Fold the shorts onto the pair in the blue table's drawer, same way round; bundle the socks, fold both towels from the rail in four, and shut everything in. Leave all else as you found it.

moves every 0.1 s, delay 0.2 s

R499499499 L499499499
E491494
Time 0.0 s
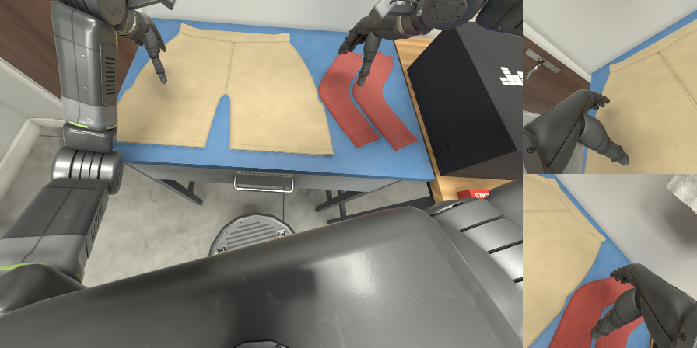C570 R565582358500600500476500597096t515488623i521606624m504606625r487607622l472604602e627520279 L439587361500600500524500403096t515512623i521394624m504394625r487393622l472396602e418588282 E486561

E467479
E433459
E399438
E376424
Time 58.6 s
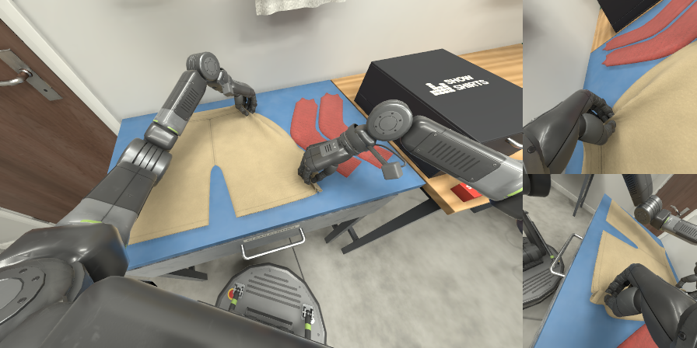C556 R535607315500600500400500499000t514546622i516559626m503555625r487551622l473552609e616567267 L485608392502600502416503445000t516455620i521440625m504441624r488441621l472440609e429583315 E515548

Ll500502500
Lt502479489
Lt502478488i498518493m501508497r500502500l500502500
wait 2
Lt503477488i500519493
Lr500501500
hold
Lt503476488m500508497r500502500l500501500
R500499499 L500499499
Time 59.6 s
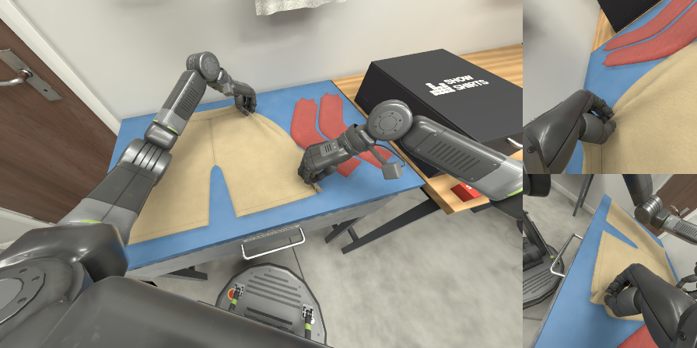C556 R535607315500600500400500499000t514546622i516559626m503555625r487551622l473552609e616567267 L485608392502600502416503445000t516455621i520440625m504442624r488445622l473444609e429583315 E515548

R499494499 L499496499500500501500
R498489499 L499493500499500501500i500520492
R497485499 L499491499499500501500t503476487m501509496l500501500
R497485499500499500500 L499490499500500501500
R497485499 L498490499500500501500
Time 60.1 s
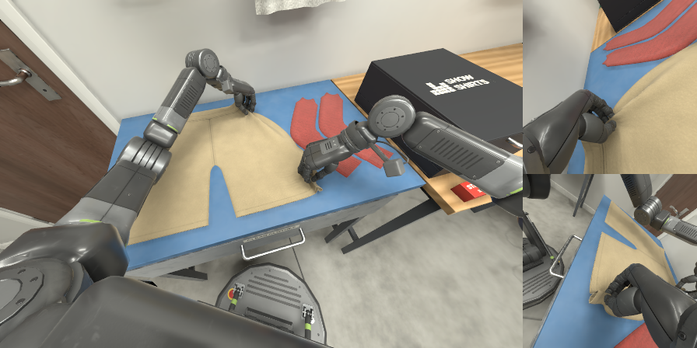C556 R534604315500600500400500499000t514545622i516559626m503555625r487551622l473552609e616566267 L484606392501600500416501445000t517455622i521440626m503442625r488446622l473445609e429582315 E515548

R496483499500499500500 L497490499
R494479499500499500500 L496490500500499501500
R491475499500499500500 L495489500
R490474500500499500500 L494489500500499500500
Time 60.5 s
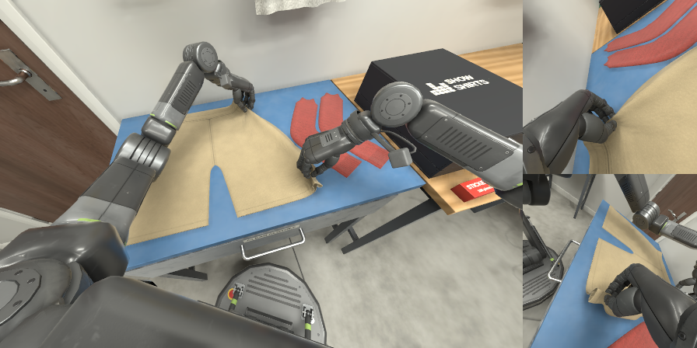C556 R533598315500600500400500498000t514546622i516559626m503555625r487551622l473552609e615564269 L483603392500600500416500445000t517455622i522440626m504442625r488446622l472446609e429580316 E515548

R490474500500499500500 L494489500
R491475499500499500500e493485509 L494489500500498500500
R491474499e492484509 L495489500
R491474499500499500500e491485509 L495489500500499500500
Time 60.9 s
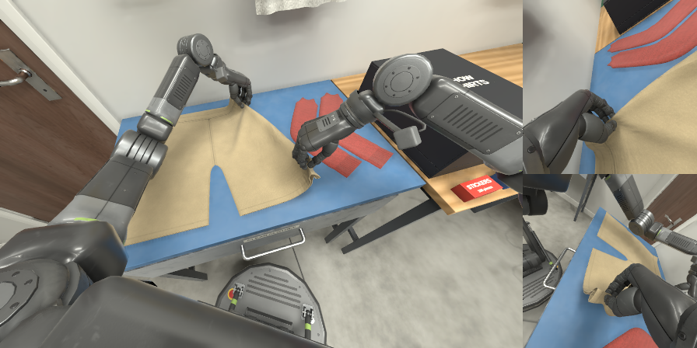C556 R529587315500600500400500496000t514546622i516559626m503555625r487551622l473552609e612559273 L481598393500600500417500444000t517455622i522440626m504442625r488446622l473446609e428578317 E515548

R489475499 L494489500500499500500
R486477499500499500500 L492491500
R484478498500498500500 L491491500500499500500
R484479499 L490491500500499500500
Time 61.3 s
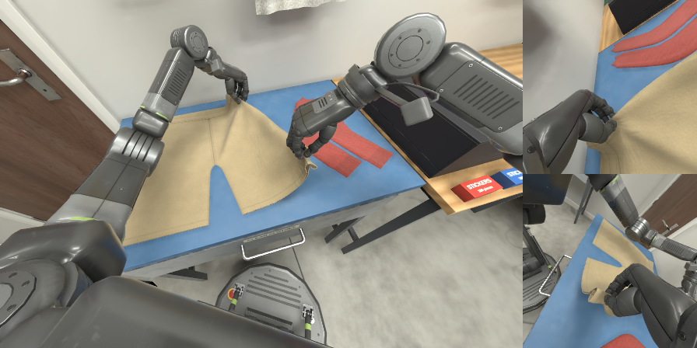C556 R524577315500600500400500495000t514546622i516559626m503555625r487551622l473552609e608552277 L478594393500600500418500442000t517455622i522440626m504442625r488446622l473446609e427576317 E515548

R484479498 L490491500500498500500
R484478498501499501500 L490491500
R484479498 L491492500
R485479498500499500500 L491492500500499500500
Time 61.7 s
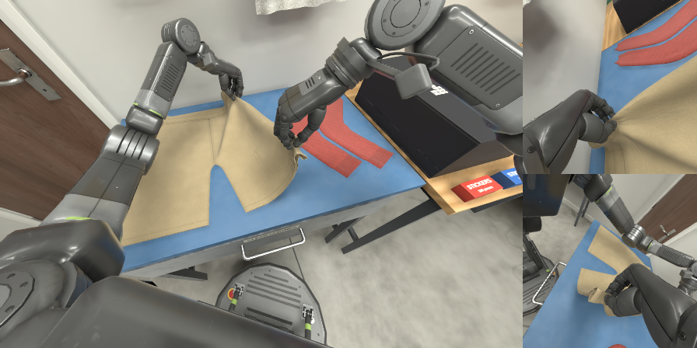C556 R517568315500600500400500493000t514546622i516559626m503555625r487551622l473552609e603547281 L474591394500600500420500440000t517455622i522440626m504442625r488446622l473446609e425575317 E515548

R489484498500499500500 L493493499
R494491498e495491502
Re499496500 L500498499
R502499499
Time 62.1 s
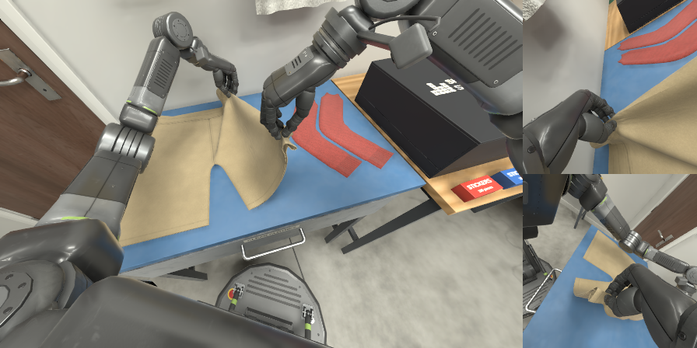C556 R511561315500600500400500491000t514546622i516559626m503555625r487551622l473552609e597542284 L470589394500600500420500440000t517455622i522440626m504442625r488446622l473446609e423573317 E515548

hold
hold
hold
hold
hold
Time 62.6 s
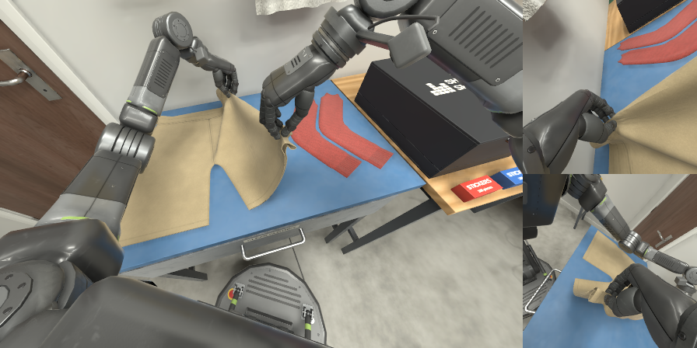C556 R511561315500600500400500491000t514546622i516559626m503555625r487551622l473552609e597542284 L470589394500600500420500440000t517455622i522440626m504442625r488446622l473446609e423573317 E515548

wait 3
B499501500
B496505497
B491511493
B485519489
B480527486
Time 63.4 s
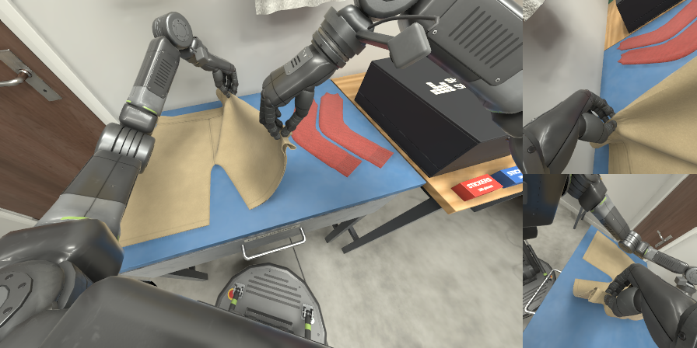C556 R511561315500600500400500491000t514546622i516559626m503555625r487551622l473552609e596542285 L470589394500600500420500440000t517455622i522440626m504442625r488446622l473446609e423573317 E515548

B475534483
B470540479
B467544476
B464549474
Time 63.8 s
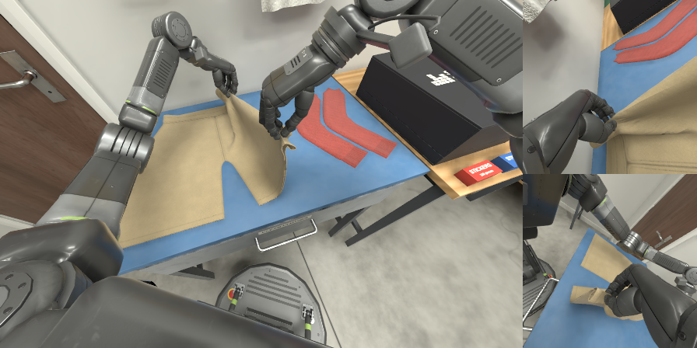C556 R511561314500600500400500491000t514546622i516559626m503555625r487551622l473552609e596541284 L470588394500600500420500440000t517455622i522440626m504442625r488446622l473446609e422573317 E515548

B461552472
B460554471
B459556471
B459556471
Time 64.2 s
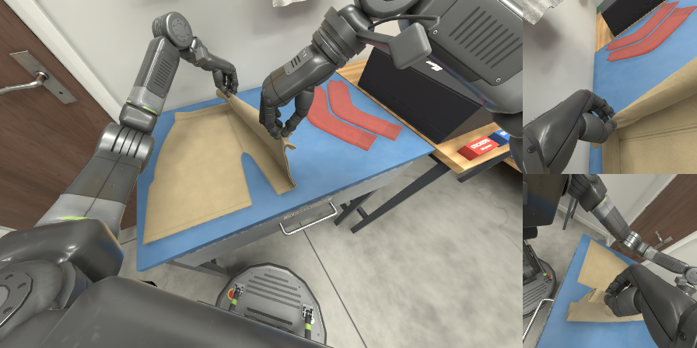C556 R511561315500600500400500491000t514546622i516559626m503555625r487551622l473552609e599542287 L470589394500600500420500440000t517455622i522440626m504442625r488446622l473446609e425573318 E515548

B460555470
B461554471
B463550474
B466546476
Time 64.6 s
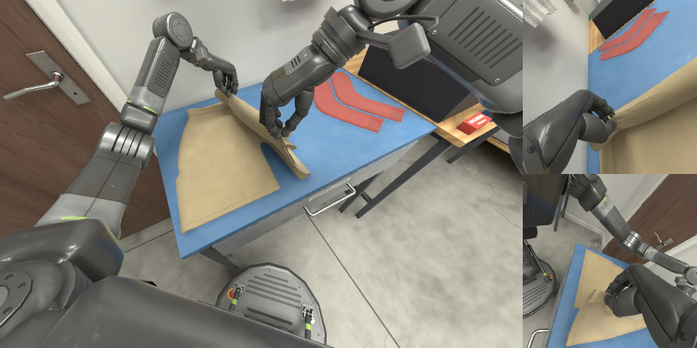C556 R511561315500600500400500491000t514546622i516559626m503555625r487551622l473552609e600542287 L470589394500600500420500440000t517455622i522440626m504442625r488447622l473446609e426573318 E515548

B469541477
B474535481
B478529484
B483522488
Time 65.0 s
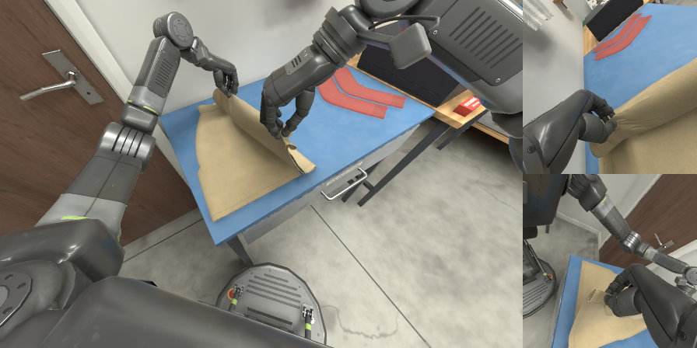C556 R512561315500600500400500491000t514546622i516559626m503555625r487551622l473552609e598542285 L471589394500600500420500440000t517455622i522440626m504442625r488447622l473446609e424573317 E515548

B488515492
B494508496
hold
hold
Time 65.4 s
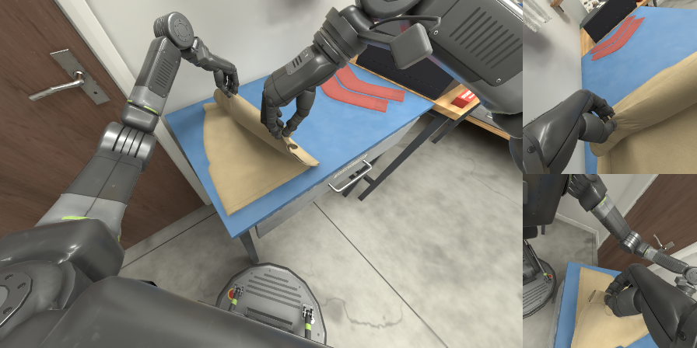C556 R512561315500600500400500491000t514546622i516559626m503555625r487551622l473552609e599542285 L471589394500600500420500440000t517455622i522440626m504442625r488447622l473446609e425573318 E515548

hold
hold
hold
hold
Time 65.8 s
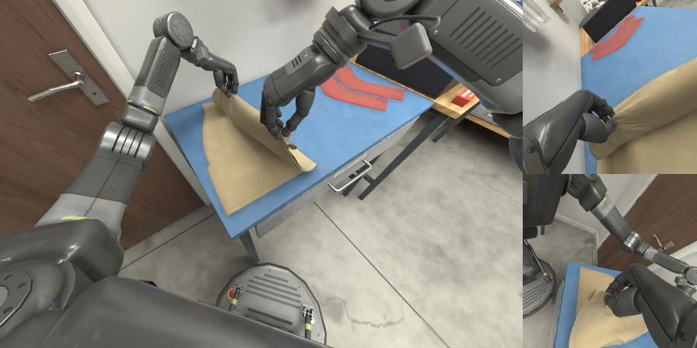C556 R511561315500600500400500491000t514545622i516559626m503555625r487551622l473552609e597542284 L470589394500600500420500440000t517455622i522440626m504442625r488447622l473446609e423573317 E515548

hold
hold
hold
R499500498 L500498499
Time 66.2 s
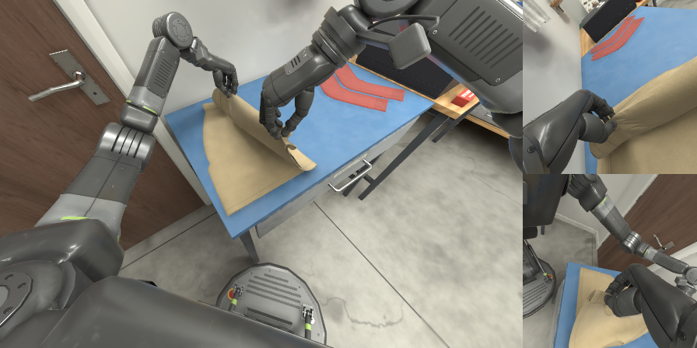C556 R511561315500600500400500491000t514545622i516559626m503555625r487551622l473552609e597542284 L470589394500600500420500440000t517455622i522440626m504442625r488447622l473446609e423573317 E515548

R493506497500498499500 L497500500
R486513496500497498500 L495502502501500499500
R483516495501496498500 L494503504502501498500
R483516495501496498500 L494503504
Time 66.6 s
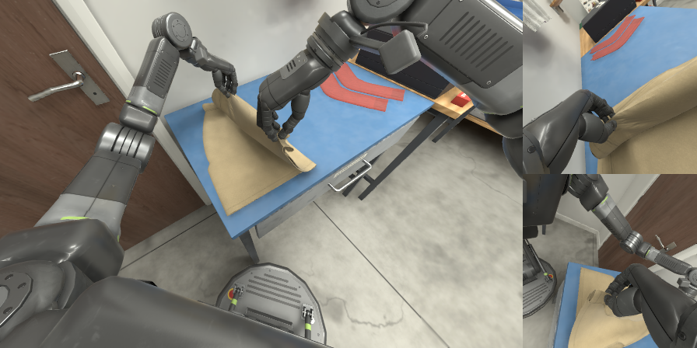C556 R510562315500600500400500490000t514546622i516559626m503555625r487551622l473552609e596542285 L470589394500600500420500440000t517455622i522440626m504442625r488447622l473446609e423573317 E515548

R483516495501496498500 L494503503501501499500
R483516496500496498500 L494503503501501499500
R483516496500496498500 L494503503502500499500
R483517495501496497500 L495503503502500498500
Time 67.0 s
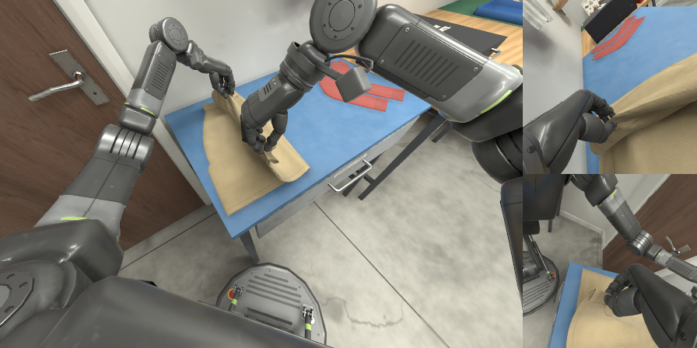C556 R502571313504600501401504484000t514546622i516559626m503555625r487550622l473552609e590544288 L467591397503600502419503441000t517455622i522440626m504442625r488447622l473446609e422574316 E515548

R484519495501495497500 L495504502502501498500
R486520495501494497500e486504505 L495505500502502498500
R487521495501494497500 L496506499502502497500
R487521495502494497500 L496506499502501497500
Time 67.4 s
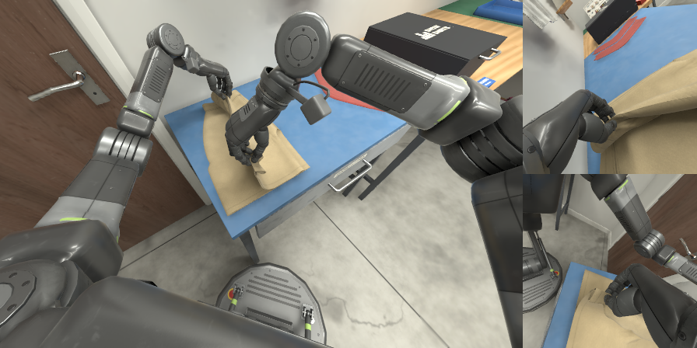C556 R495578312508600502403508478000t514545622i516559626m503555625r487550622l473552609e583547291 L465593398505600504419506442000t517455622i522440626m504442625r488447622l473446609e421575316 E515548

R487522494502494496500 L496507499503501497500
R487522494501494496500 L496507499503502497500
R489519495501494496500 L497506499502502496500
R493517496502494497500 L497506499502502496500
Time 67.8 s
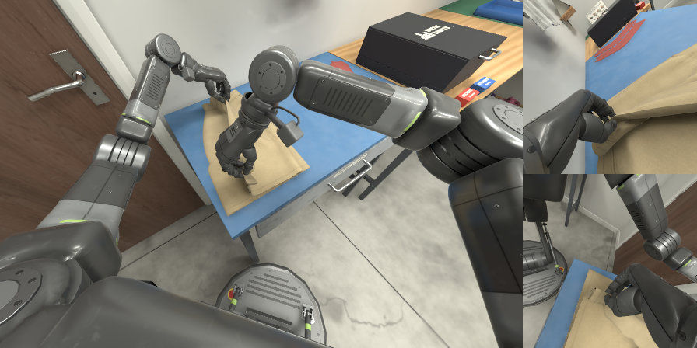C556 R489589310514599505406515468000t514545622i516559626m503555625r487550622l473552609e577550293 L463597398510599508418513444000t517455622i522440626m504442625r488447622l473446609e419578314 E515548

R495515496502494497500 L498505498502502497500
R495515496502494497500e489497502 L498505497502502497500
R495515496502494497500e488490502 L498505498502503497500
R495514496502494497500e488493502 L497505498502503497500
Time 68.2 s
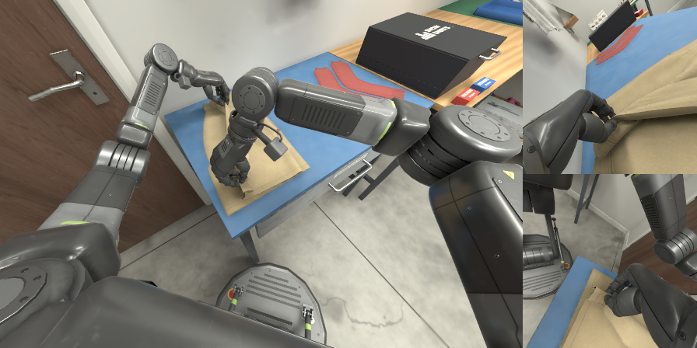C556 R485596309518598508411520460000t515545622i516559626m503555625r487550622l473552609e571552294 L462600398516598510417518447000t517455622i522440626m504443625r488447622l473446609e418581312 E515548

R497508497501496498500
R500502499
Lr500501500
hold
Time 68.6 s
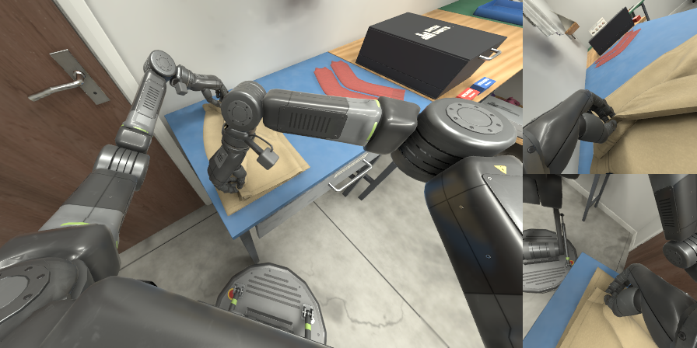C556 R484601308521597511414524454000t515545622i516559626m503555625r487550622l473552609e567550295 L461602398519597511416522450000t517455622i522440626m504443625r488447622l473446609e417583311 E515548

hold
R499500495498500503500 L499499498499500502500
R498501491497500506500 L497499497498500504500
R499500493498500505500t503514493i504486495m501498498r500506500l499506501 L498498497498500504500t500487494i498512495m500502498r499494500l499494501
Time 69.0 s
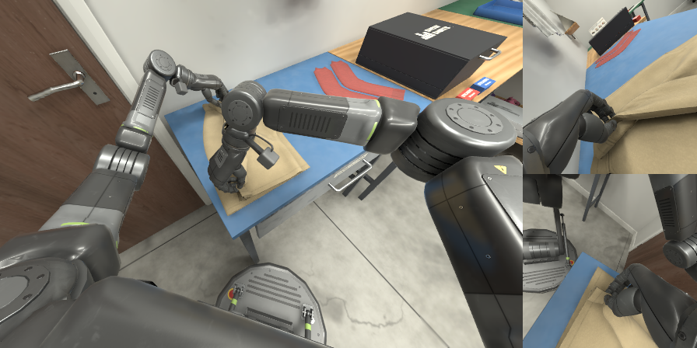C556 R484601308521597511414524454000t515545622i516559626m503555625r487550622l473552609e567550295 L461602398519598511416522450000t517455622i522440626m504443625r488448622l473446609e417583311 E515548

Rt501491501i503503499m501511500r500513500l500512501 Lt498509501i499497499m500491500r500486500l499486501
Rt500475503i503514500m501515500r500523500l500522500 Lt498525503i499487500m500487500r500482500l498481500
Rt499472502i501517499m500514500r501518500l500515500 Lt498528503i499485500m500485501r501488500l501488499
Ri501513500m500511501r500512499l501509499 Li500488500r500490500l501492499
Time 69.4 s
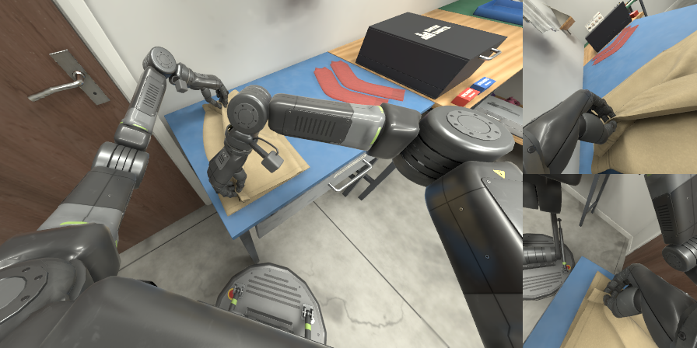C556 R483602306516598508413518454003t516542622i520560625m504561625r487559622l472561610e569553295 L460602397515599509415517449006t516459622i521439625m504437625r487438622l471436610e417581311 E515548

Rt500493500l500506499 Lt499507500i500496500m500495500r500494500l501494499
Ri500501500r500502500 Lt500501500
Rm500501500l500503500
hold
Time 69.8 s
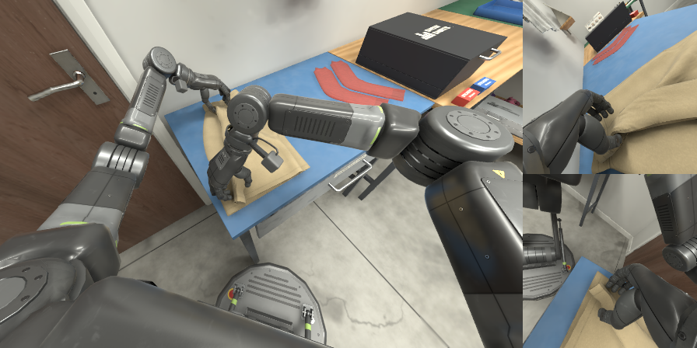C556 R483602306516598508413518454042t515518624i521576625m504574626r487575621l472576609e569553295 L460602397515599509416517449043t515482624i521425625m504425625r488425622l472423609e417581311 E515548

R501498499500500501500t500498500i500502500m500503500r500502500l500502500 Lt500502500i500498500m500498500r500498500l500498500
R501494499499501502500l500503500 L500494498r500497500
R501490499498503504500r500502500l500502500 L498489497i500498500m500498500
R501488499498503505500t500499500 L497486496
R501487499498503505500 L498486496t500501500
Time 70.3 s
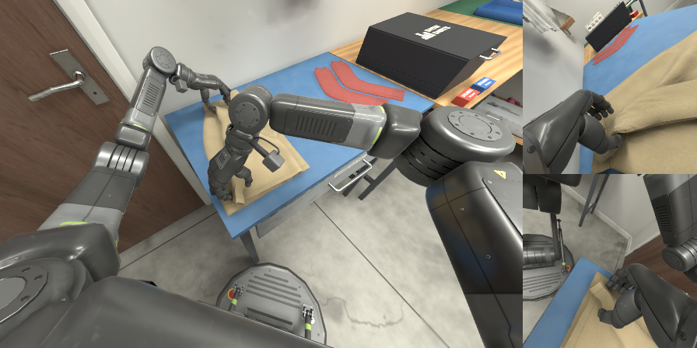C556 R483601306514599507413516454045t515517624i521577625m504577626r487577622l472579609e570553295 L460602397515599509415517449045t515483624i521423626m504423625r488423622l472421609e417581311 E515548

R500487498498503505500 L498486497
R502487499497504505500t500497500i500503500m500502500r500503500l500502500 L498486496500499500500t500502500i500498500m500498500r500498500l500498500
R512484507498505504500t500492500i500508500m500508500r500508500l500508500 L499483493499496501500t500508500i500492500m500492500r500492500l501493500
R523480514499507503500 L501480489498492503500l501494501
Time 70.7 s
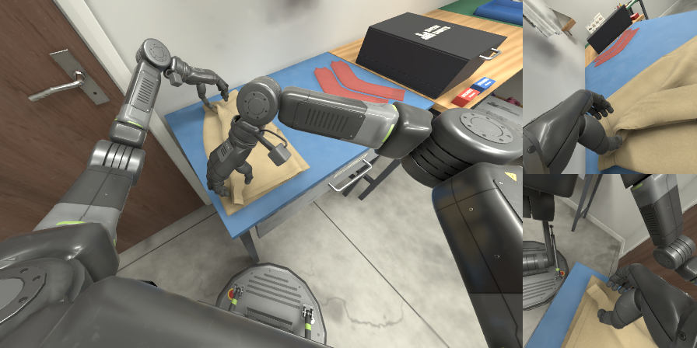C556 R483596306507600504410508458046t515516624i521577625m504578626r488578622l472580609e573553294 L458596396515599509415517449047t515484624i521423626m504422625r488422622l472420609e416579312 E515548

R528478517499508502500e522490494 L502477488498490503500
R529478517499508502500e522490493 L502477487498490503500l500498500
R528478518500507502500t500499500e520491493 L501477488498490503500
R526479516500507502500 L502479489498490503500
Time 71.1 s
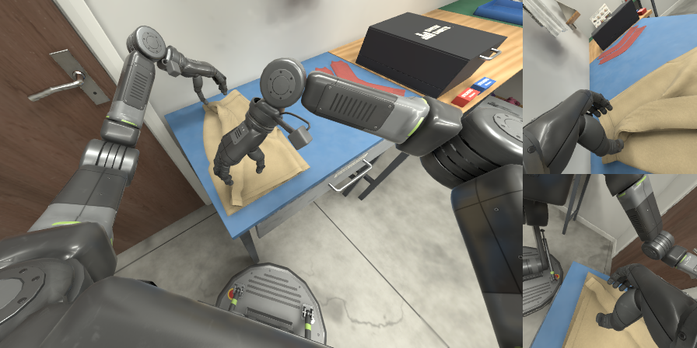C556 R489590310503600501406503465060t515510624i521584625m504585626r487585622l472588609e581552292 L458590393512599508419514442060t515491625i521416626m504415625r488415622l473413610e413578311 E515548

R517486509 L502486492498494502500
hold
R500499500500500500500
hold
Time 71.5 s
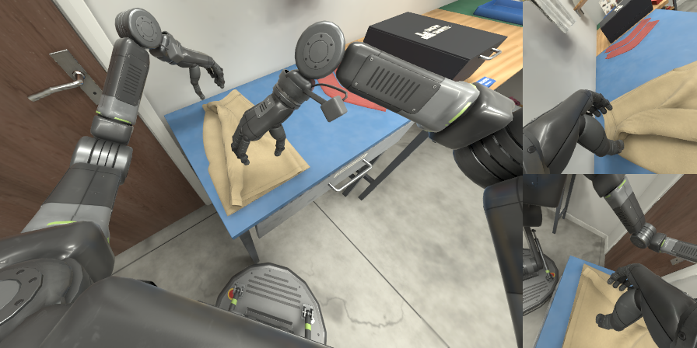C556 R500581317500600500403500476062t515508624i521585625m504585626r487586622l472588609e588549289 L458581389506600506428509431062t515492624i521415626m504415625r488414622l473412609e411576311 E515548

L501499499500501501500
L507503496498505505500
L514509493495509509500
L518511493493511510500
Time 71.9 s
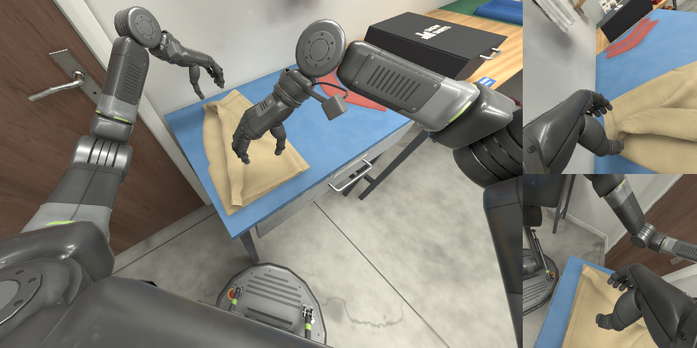C556 R500581318500600500403500476062t515508624i521585625m504585626r487586622l472588609e588549289 L458581389506600506428508431062t515492624i521415626m504415625r488414622l473412609e411575311 E515548

L518512493493512511500
L517512492494512511500
L516512491494511511500
L516512492494511511500
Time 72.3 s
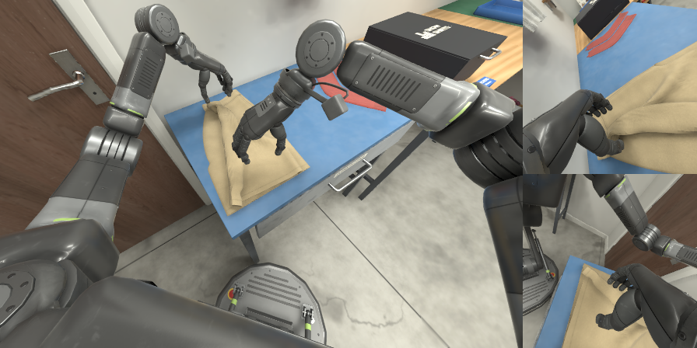C556 R500581318500600500403500476062t515508624i521585625m504585626r487586622l472588609e588549289 L464586386492600497418492443062t515492624i521415626m504415625r488414622l473412609e418572315 E515548

L517512492494511511500
L518512492493511510500
L516512492494511510500
L510511495496507507500
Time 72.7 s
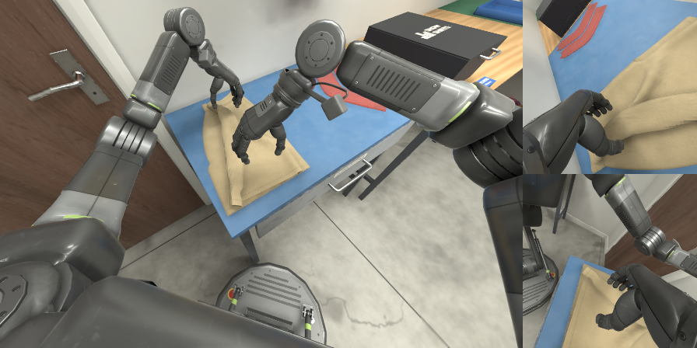C556 R500581318500600500403500476062t515508624i521585625m504585626r487586622l472588609e588549289 L469591383477597491413475457062t515492624i521415626m504415625r488414622l473412609e426570319 E515548

L504510497
L500510498
L500511499
L500510499
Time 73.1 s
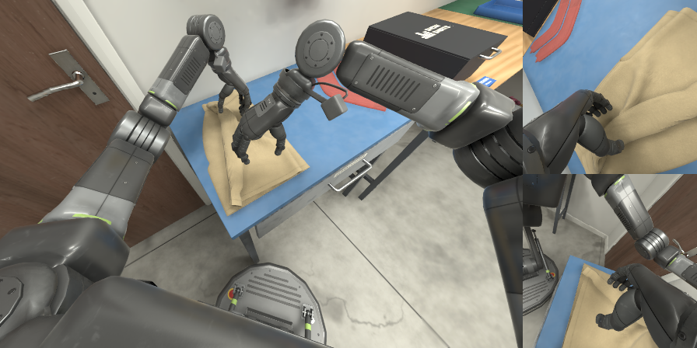C556 R500581318500600500403500476062t515508624i521585625m504585626r487586622l472588609e588548289 L473596381464592487413462470062t515492624i521415626m504415625r488414622l473412609e432569320 E515548

L500509499
L496506497
L492501495
L490498494
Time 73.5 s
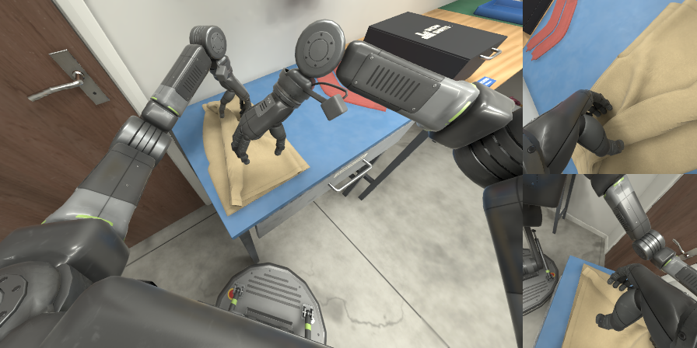C556 R500581318500600500403500476062t515508624i521585625m504585626r487586622l472588609e588548289 L473602381464593487413462470062t515492624i521415626m504415625r488414622l473412609e432572320 E515548

L489498494
L489499495
L490499495
L490499495
